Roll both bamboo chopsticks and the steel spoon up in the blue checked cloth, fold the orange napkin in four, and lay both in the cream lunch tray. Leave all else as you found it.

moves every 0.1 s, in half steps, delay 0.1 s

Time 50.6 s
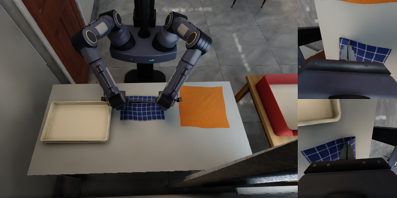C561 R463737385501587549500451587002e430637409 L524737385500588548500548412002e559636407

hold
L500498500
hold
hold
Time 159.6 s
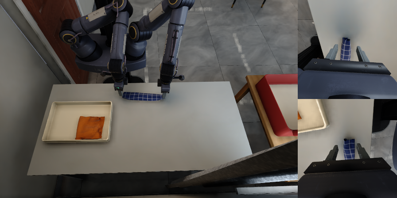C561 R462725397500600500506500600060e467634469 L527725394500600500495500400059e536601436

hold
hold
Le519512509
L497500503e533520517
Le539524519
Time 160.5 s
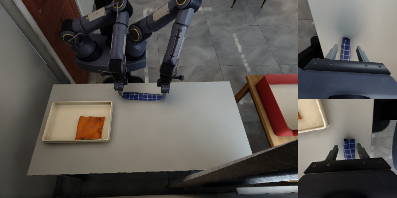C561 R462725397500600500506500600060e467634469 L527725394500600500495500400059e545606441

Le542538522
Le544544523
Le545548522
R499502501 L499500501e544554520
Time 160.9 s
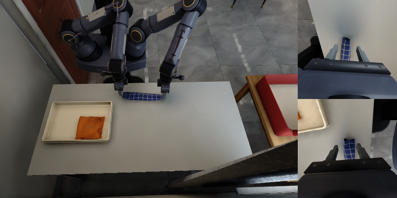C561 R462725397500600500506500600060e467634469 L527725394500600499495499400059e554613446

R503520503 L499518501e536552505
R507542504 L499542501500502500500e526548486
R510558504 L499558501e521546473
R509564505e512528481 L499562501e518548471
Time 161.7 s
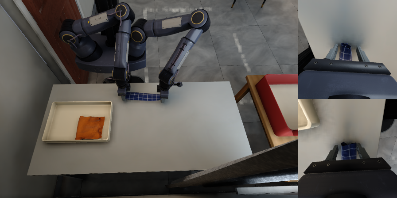C561 R464742398500600500506500600060e470639463 L527742394500600500494500400059e565633442

R499498501500500500460 L499498501500500500460e519536520
R499500501500500500460 L499500501500500500460e513530512
R499504501500500500460 L500504500500500500460e506516503
R497504503 L499502501e503506503
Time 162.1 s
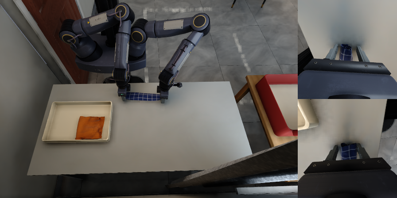C561 R464743398500600500506500600060e470639462 L527743394500600500494500400056e568640444

R497502506 L497500506500500500460
R499498507500500500490 L499498507500500500490
R499498504500500500490 L499498504500500500490
R499498501500500500490 L497498503500500500495
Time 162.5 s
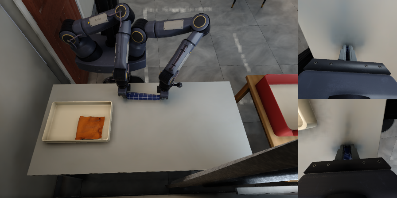C561 R464743399500600500506500600021e470639462 L527743395499600500494500400008e568640444

R499500501500500500490
R499500501500500500490
R499498501500500500490
R497498500500500500490
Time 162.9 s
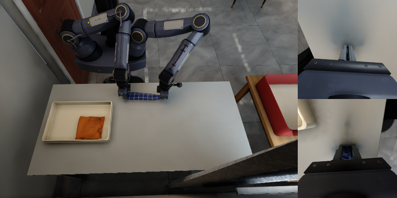C561 R464743399500600500506500600021e470639462 L527743395499600500494500400005e568640444

R499498501499500499493
R499500501499500499490
R499498501500500500491
R497500500500500500495
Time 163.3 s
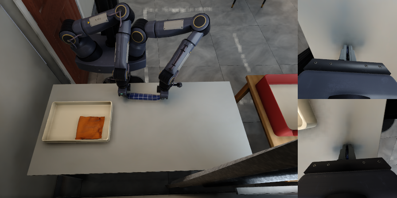C561 R464743399500600500506500600006e470639462 L527743395499600500494500400005e568640444

hold
hold
R497498503
hold
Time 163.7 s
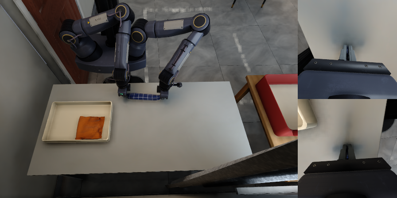C561 R464743398500600500506500600005e470639462 L527743395499600500494500400005e568640444

hold
hold
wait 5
R499474501 L499474501
R497444500 L500446500
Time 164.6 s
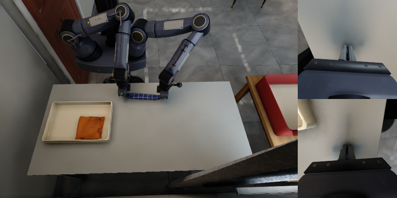C561 R464743399500600500506500600005e470639462 L527743395499600500494500400005e568640444

R496414502 L501416501e480436531
R492400500 L497400500e475432537
R471408493 L474408493e472442516
R444430482 L447428484e475460486
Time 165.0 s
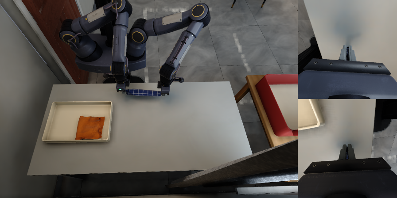C561 R464728398500600499506501600005e466630466 L527728395500600500494500400005e564628450

R415460469 L418458475501498499500e480486447
R400486464501498501500 L401484470e484508419
R393500463 L394498469500498500500e479520403
R393500463500496500500 L392500467499498501500e471520401
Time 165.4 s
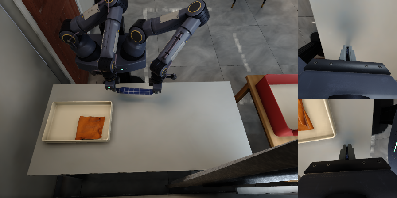C561 R448718393500600500505500600005e461622460 L512718390500600500495500400005e560624440

R395500464 L394500469499496501500e459522402
R393498463 L394498469e452522403
R392498462499498501500 L392498467500498500500e444524404
R395498462499496501500 L392498467500498500500e437524408
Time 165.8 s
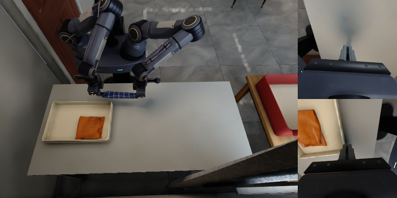C561 R426719385501600501503499600005e457617443 L490719383500600500497500400005e551628420

R393500463 L392498467e430524413
R393500463500498500500 L394498469499498501500e425522422
R392500462500498500500 L392498467499496501500e420524428
R395498462 L395498467e415522437
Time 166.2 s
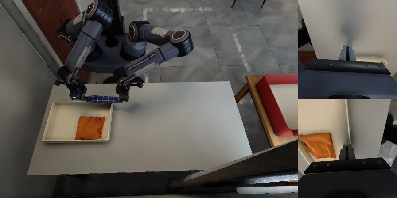C561 R404719377500600501501499600005e447615425 L468719376500600500499500400005e537633402

R393498463499498501500 L394498469e409520442
R393498463499496501500 L392498470500498500500e407522448
R398504464500496500500 L397504471e406526455
R403512467503498500500 L404514473503498500500e409532461
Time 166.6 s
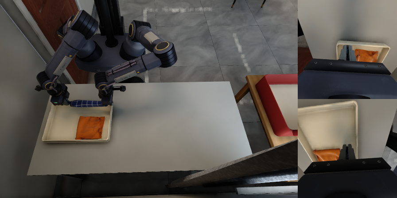C561 R382719370500600501499499600005e434615409 L446719370500600501501501400005e518637390

R434536484511498499500 L437538486513498501500e436546469
R466560499520500502500 L467560500520498502500e463562475
R490566508527500503500 L492566509527500503500
R499560513533500503500 L501560514533500503500
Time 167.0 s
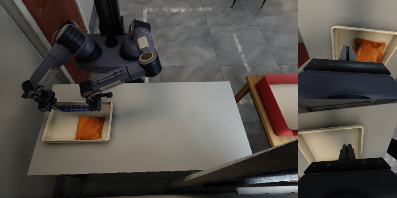C561 R367726366500600509498491600005e422623395 L431726367500600509502509400005e504647383

R501550520538500502500 L502550518538500502500
R500542521543500501500 L501540520541500502500
R500530518537500501500 L501528517537500501500
R499518513528500501517 L499518513527500500517
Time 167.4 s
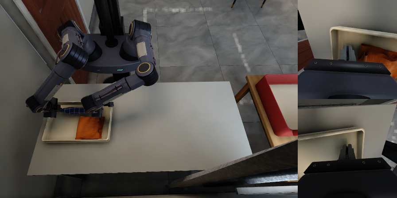C561 R367737369499594535498465594005e421639386 L431737370499594535502535406004e500660380

R500504508516500501500 L500506508516500501500
R502496504 L500496506
L500494503500500500500
hold
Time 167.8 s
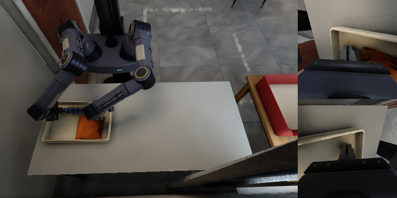C561 R367739370499588547498453588005e420645384 L431739371499588547502547412010e498665380

L500498500
hold
hold
hold
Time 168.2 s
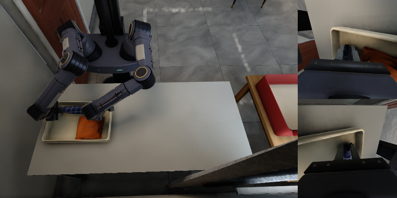C561 R367739370499588547498453588022e420645384 L431739371499588547502547412021e498665380

hold
hold
R501498501 L503500503
R503498503
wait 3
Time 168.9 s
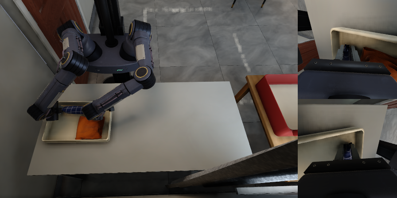C561 R368739370499588547498453588022e420645384 L432739371499588547502547412021e498665380

R486488495494500500500 L515488495494500500500e517494502
R472476486487500499500 L529476489487500499500e533478505
R472458486474500499500 L530458487474500499500e539454508
R482442490464500498540 L518442489464500498540
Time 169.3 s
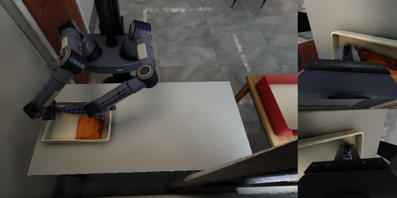C561 R364736368499591541498459591022e418643384 L435736369499591541502541409021e501663380

R490420493457500499540 L511418494457500499540
R491406498457500499540e510400558 L510404501457500499540
R492396506463500499540e509404565 L512396508463500499540e530408532
R491400513472500499540 L509402514472500499540e524424533
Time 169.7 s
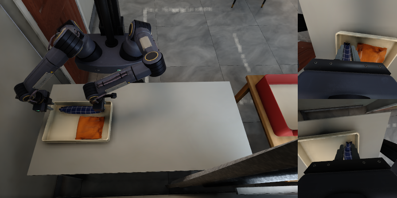C561 R362719367500599513498487599027e419624393 L438719368500599513502513401021e509645385

R491418513480500501540 L506418514480500498540e517440529
R493444510489500501531 L505442512487500499540e511460521
R496468507494500500500 L503468506494500500540
R499488504 L503490503500500500540
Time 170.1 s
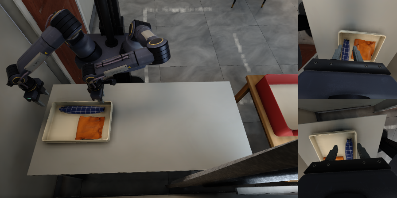C561 R360704369500600500498500600062e420610404 L439704371500600500502500400041e513632391

L500498503500500500532
hold
hold
L500500500
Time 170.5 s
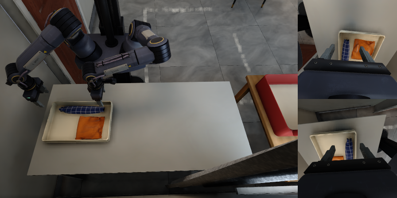C561 R360704369500600500498500600080e420609405 L439704371500600500502500400080e514631391

L500500500
hold
hold
hold
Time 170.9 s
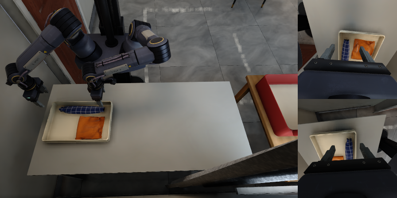C561 R360704369500600500498500600080e420609405 L439704371500600500502500400080e513631391

hold
hold
hold
hold
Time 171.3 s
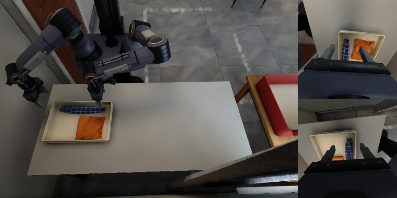C561 R360704369500600500498500600080e420609405 L439704371500600500502500400080e513631391

hold
hold
hold
hold
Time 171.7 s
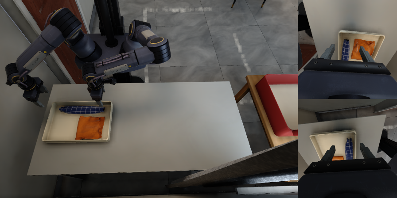C561 R360704369500600500498500600080e420609405 L439704371500600500502500400080e513631391

done
